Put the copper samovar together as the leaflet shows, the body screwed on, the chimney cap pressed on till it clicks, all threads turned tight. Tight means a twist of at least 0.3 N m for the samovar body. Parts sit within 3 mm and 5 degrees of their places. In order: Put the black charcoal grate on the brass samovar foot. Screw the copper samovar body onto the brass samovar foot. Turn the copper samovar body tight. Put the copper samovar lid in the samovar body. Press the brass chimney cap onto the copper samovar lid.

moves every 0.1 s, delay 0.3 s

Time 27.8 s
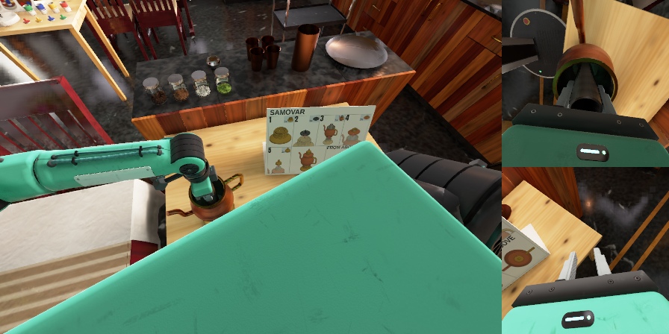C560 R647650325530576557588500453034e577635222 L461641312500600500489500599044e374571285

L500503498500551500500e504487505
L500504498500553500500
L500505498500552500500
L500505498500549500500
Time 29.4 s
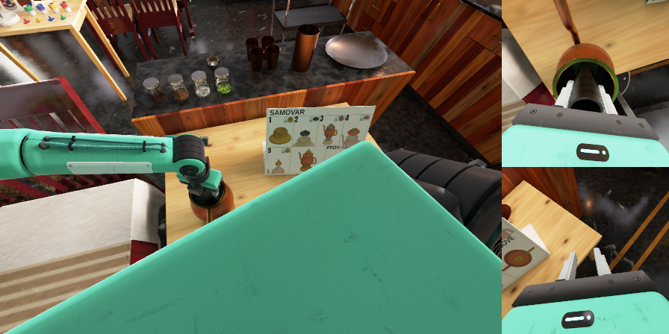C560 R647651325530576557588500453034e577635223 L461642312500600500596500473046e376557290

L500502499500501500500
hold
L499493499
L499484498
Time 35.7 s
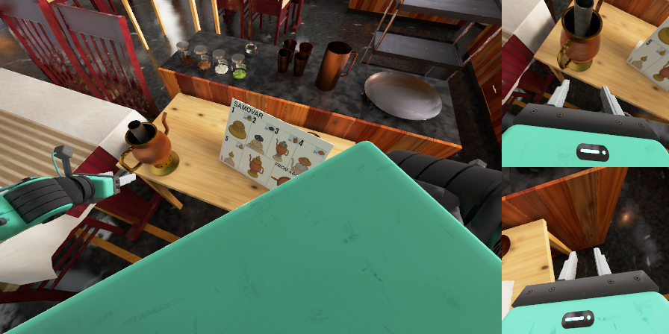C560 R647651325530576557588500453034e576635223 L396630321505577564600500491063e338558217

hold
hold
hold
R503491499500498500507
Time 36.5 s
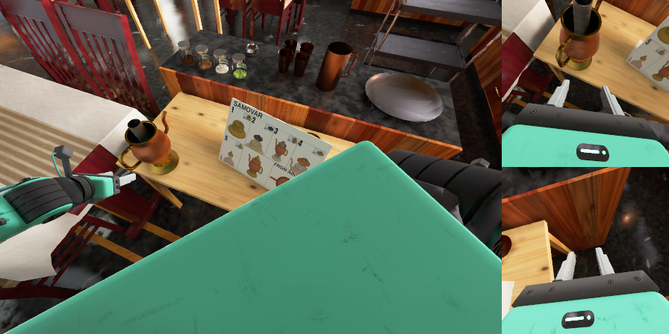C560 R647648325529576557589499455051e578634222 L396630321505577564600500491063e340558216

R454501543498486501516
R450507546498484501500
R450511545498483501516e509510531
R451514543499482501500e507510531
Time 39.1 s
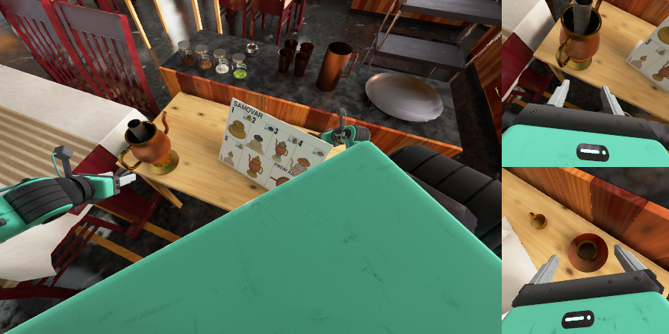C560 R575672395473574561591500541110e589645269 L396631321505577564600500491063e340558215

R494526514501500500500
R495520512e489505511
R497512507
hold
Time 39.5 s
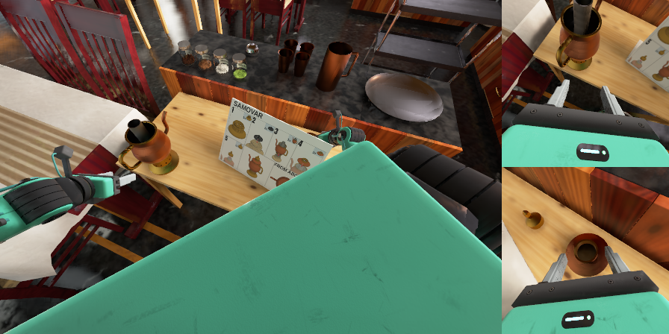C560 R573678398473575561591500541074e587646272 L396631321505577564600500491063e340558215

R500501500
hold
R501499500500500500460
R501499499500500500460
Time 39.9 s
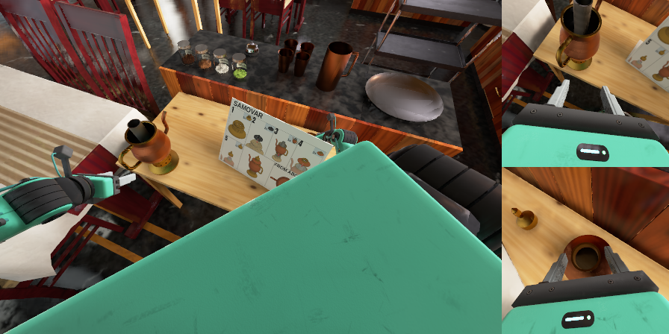C560 R572685401472574561591500541074e584647275 L396630320505577564600500491063e340558215

R500499499500500500460
R500499499500500500490
R500499499500500500490
R500499499500500500490
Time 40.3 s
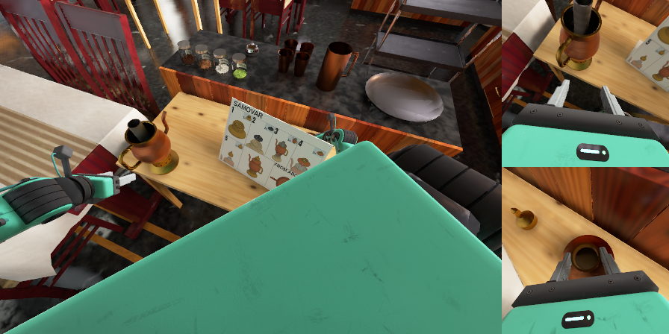C560 R572685401473574561591500541055e584647275 L396630320505577564600500491063e340558215

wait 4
R501488499
R502475499
R502459497
R500447495e510496504
R498436493e510495507
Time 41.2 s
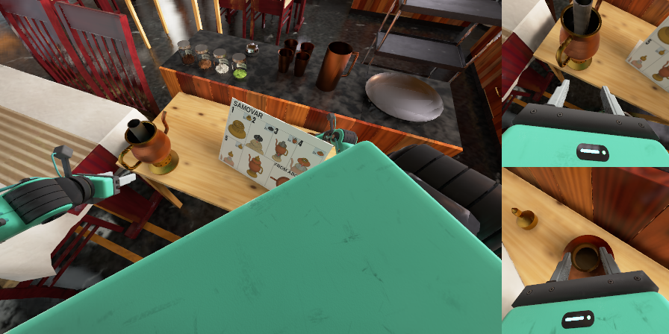C560 R572682401473574561591500541055e585646275 L396630320505577564600500491063e340558215

R496431492e512494511
R493430489e513493514
R491431488e512493518
R487431486e511492523
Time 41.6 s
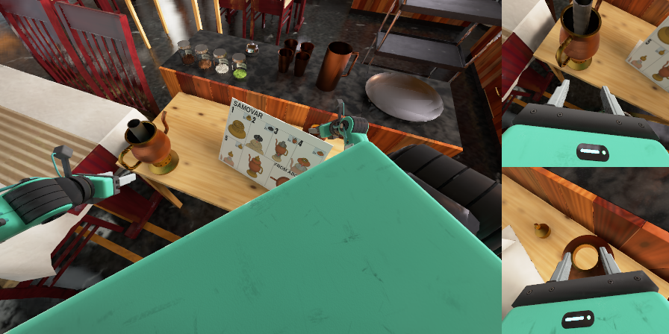C560 R572663400473574561591500541055e589645276 L396630320505577564600500491063e340558215

R483432485e510491529
R479434483e508490534
R476435482e511486539
R471438481e530471541
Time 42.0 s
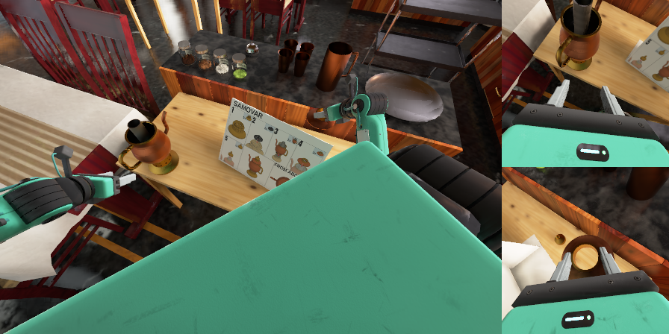C560 R567631394473574561591500541055e595641286 L396631320505577564600500491063e340558215

R467440481500499501500e550451543
R462444480e551440548
R457447479e538435555
R453453480500498501500e517440559
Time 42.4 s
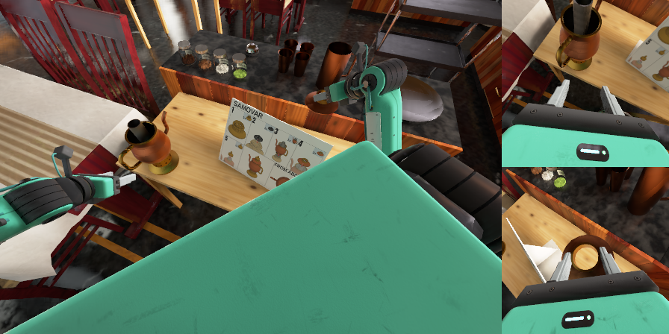C560 R556604387473574561592499540055e607629302 L396631320505577564600500491063e340558215

R451458481500497500500e513431559
R457468484500496500500e515425546
R467478487499497500500e510436533
R472483489499497501500e491463530
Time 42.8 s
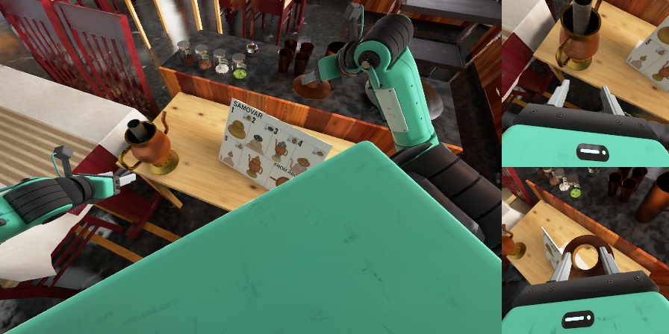C560 R537584379472574561591500542055e618601326 L396630320505577564600500491063e340558215

R472484491499497501500
R465484491499496501500
R456484490500496500500
R448485488500495500500
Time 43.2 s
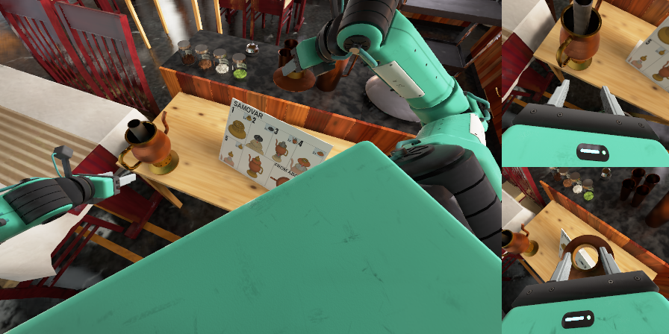C560 R523575375471575559589499545055e615584340 L396630320505577564600500492063e340558215

R440487487500494500500e436487540
R434490487500494501500e446470535
R432495488500493501500e453463529
R431501490499493501500e455462523
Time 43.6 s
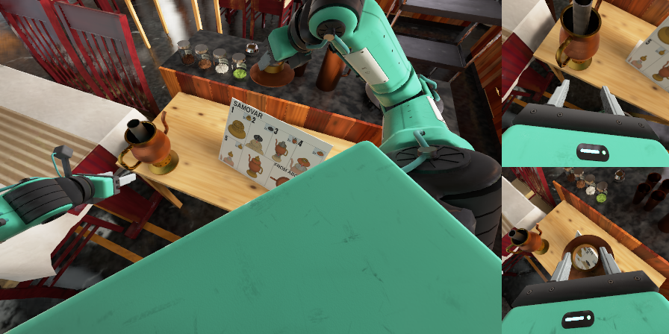C560 R504569370467576556586500551055e589584358 L396630320505577564600500492063e340558215

R432506493499493501500e455466517
R432510495500493501500e449483512
R432514496500492501500e446501507
R433518497500492501500
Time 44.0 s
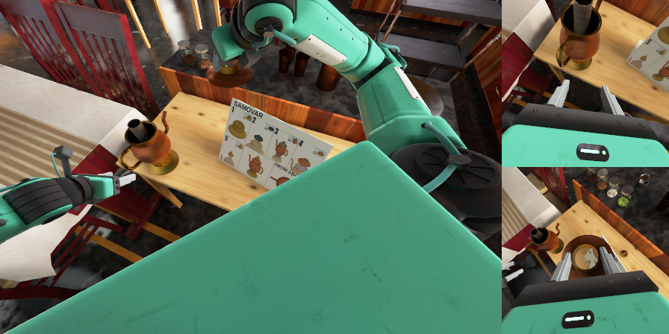C560 R475568367462576553581500558055e569568369 L396630320505577564600500492063e340558215

R435521499500493501500
R437524501500493501500
R438528502500493502500
R440531503501493502500
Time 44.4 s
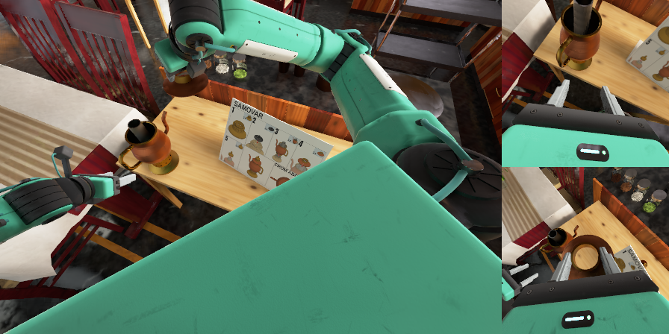C560 R446575365457576549575500566055e546570371 L396631320505577564600500492063e340558215

R441535505501494502500
R443538507500494501500
R448541508500494501500
R453541509501495502500
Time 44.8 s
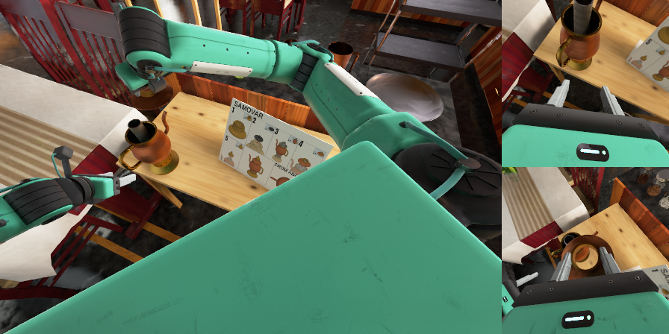C560 R419588367452575545568500573055e528576367 L396631320505577564600500492063e340558215

R464539508500496502500
R475532507500497502500
R487521505500498501500
R495512503
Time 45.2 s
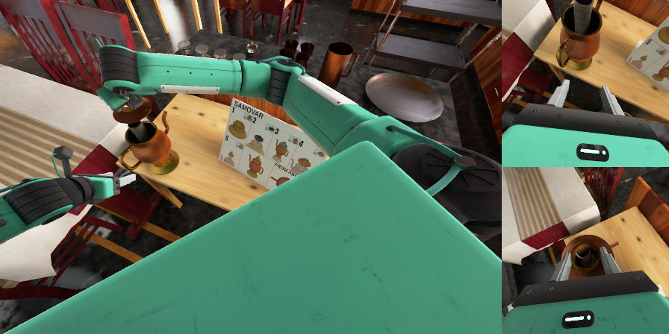C560 R399603369449575542563499578055e517581363 L397631320505577564600500492063e341558215

R499505502500499501500
R501502501
hold
hold
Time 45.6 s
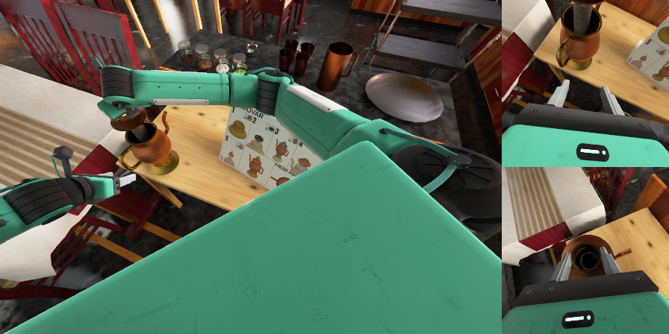C560 R391613372447574540560500580055e512585359 L397631320506576564600500491063e341558215

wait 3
R503499500
hold
R503498499
hold
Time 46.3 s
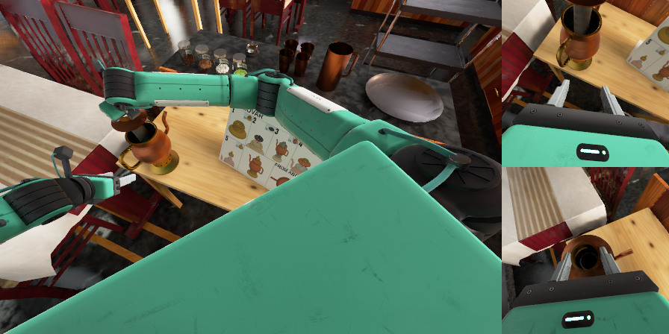C560 R391614372446574540560500580055e513585359 L397631320506576564600500491063e341558215

hold
R502508500
R503518500501500500500
R503524499
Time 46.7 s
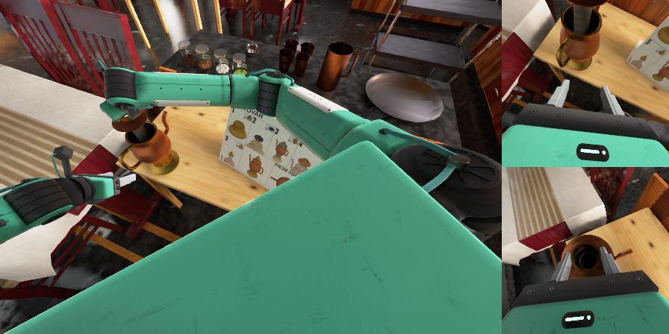C560 R391614372446574540560500580055e513585360 L397631320506576564600500491063e341558215

R503523499
R502522499
R502520499
R502516499
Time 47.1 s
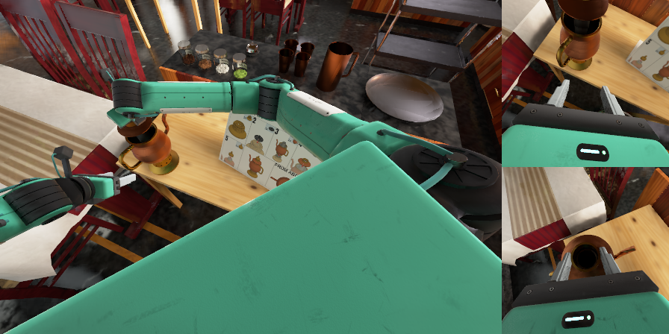C560 R392622372446574541560499580055e514589359 L397631320506577564600500491063e341558215

R502511499
R502506499
R502503499e498499500
R502501499
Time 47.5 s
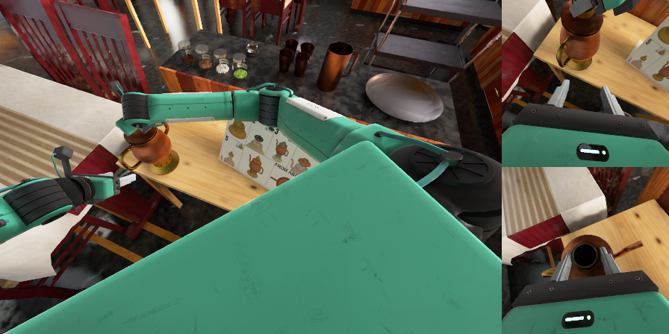C560 R392631372446574541560499580055e515593357 L397631320506577564600500491063e341558215

hold
hold
R502500499500500500520
hold
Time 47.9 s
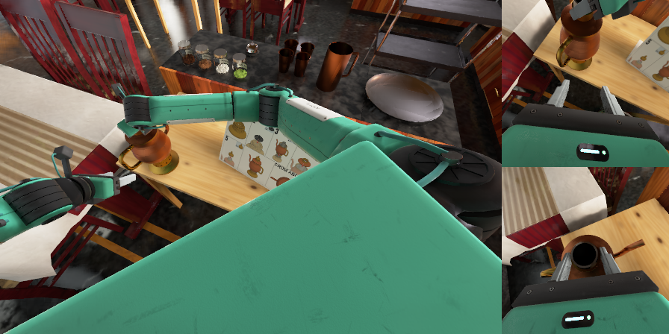C560 R392632372446574541560499580055e515594357 L397631320506576564600500491063e341558215

hold
R501499500
R503494498
R508486494
R513476491
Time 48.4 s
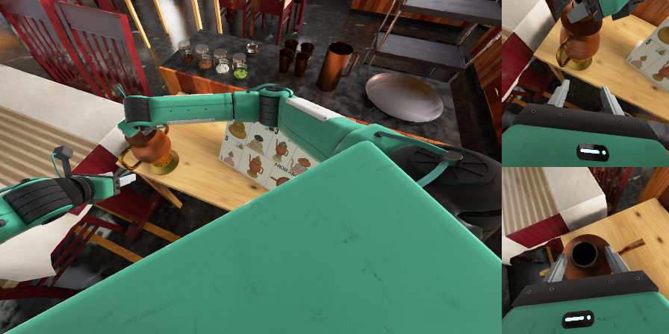C560 R392632372446574541560499580075e515594357 L397631320506576564600500491063e340558215

R518469488
R522466491
R526468500
R533471513500499500503
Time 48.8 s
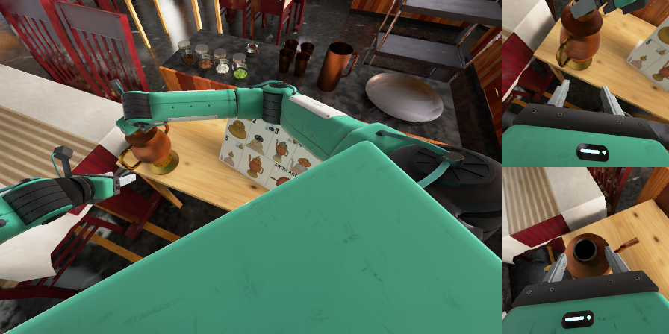C560 R396624369446574541560499580075e518591359 L397631320506576564600500491063e341558215

R541474527
R547478536499499500504
R549482539499498499500e549485512
R550485540e551485509
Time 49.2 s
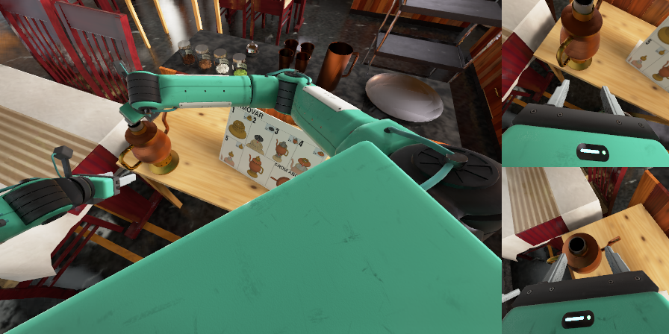C560 R407613371445573541559499581078e526587363 L397631320506576564600500491063e341558215

R550488540500498500500
R551492540500498500504
R552495539500498500500
R553498538500498500500
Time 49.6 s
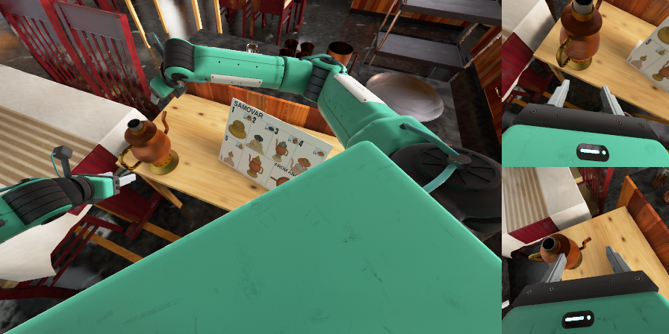C560 R430605390445574538557500582079e552580368 L396630320506576564600500491063e340558215

R554500537500498500500
R554503535500498500503
R555506534500498500500e542493489
R556510532e540493487
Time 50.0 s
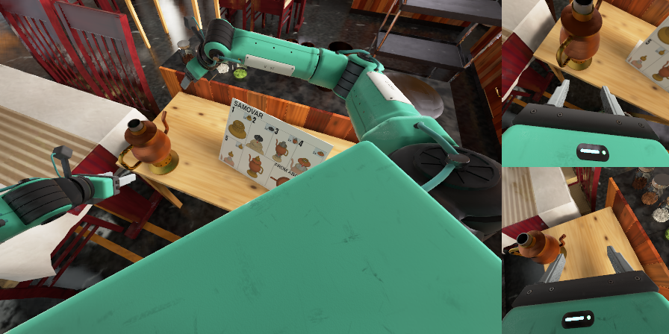C560 R452604406444574537554500584083e572578366 L396630320506576564600500491063e340558215

R557512528500498500500
R557517524500498500504
R557521521500498500500
R555525516500498500500
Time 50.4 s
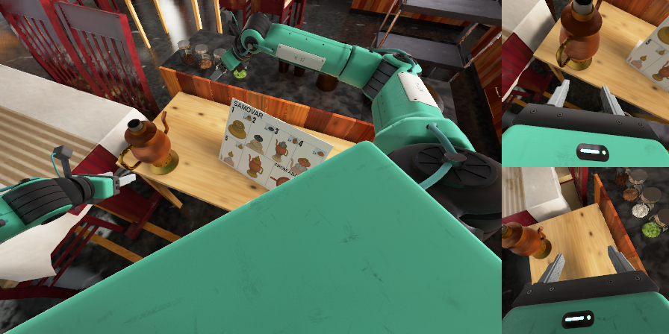C560 R472607418443574535552500585086e586576362 L396631320505577564600500491063e340558215

R554530512500498500500
R553535506
R550539500500498500500
R546543493
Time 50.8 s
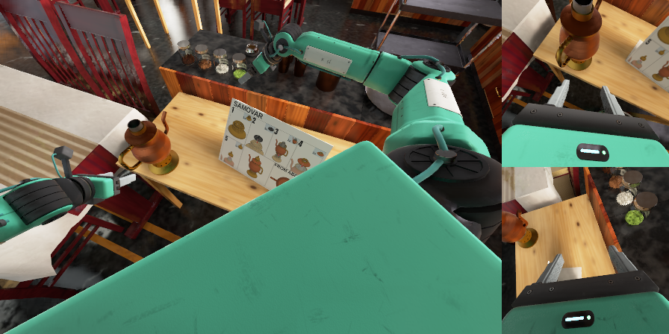C560 R499619428441574533549500587090e604576352 L396631320505577564600500491063e340558215

R542547488500498500500
R537548484
R532552480500498500500
R525552477
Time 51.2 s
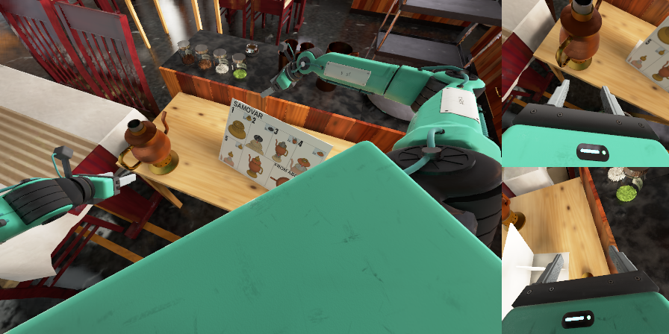C560 R516635426441574531547500588090e613576346 L396631320505577564600500491063e340558215

R519554475500498500500
R512550478e500514495
R504542483e495516499
R499529490e493515501
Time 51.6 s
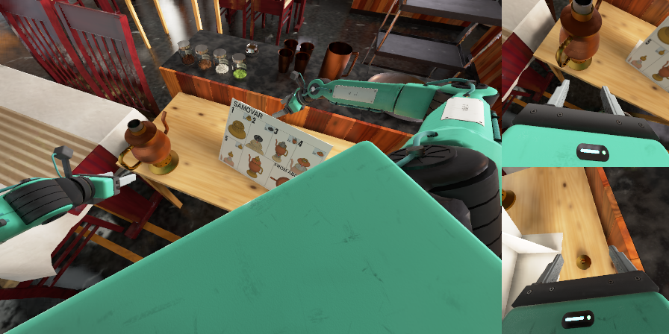C560 R529657418440574530545500589090e619578339 L396631320505577564600500491063e340558215

R498517495500499500500e493511502
R497508498
hold
R500499500
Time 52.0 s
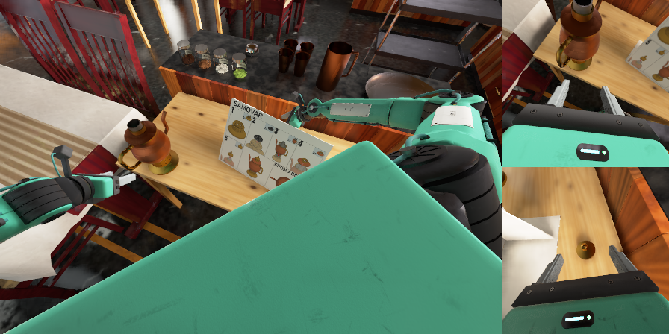C560 R531673413439574529544500590090e618584337 L396630320505577564600500491063e340558215

hold
hold
hold
hold
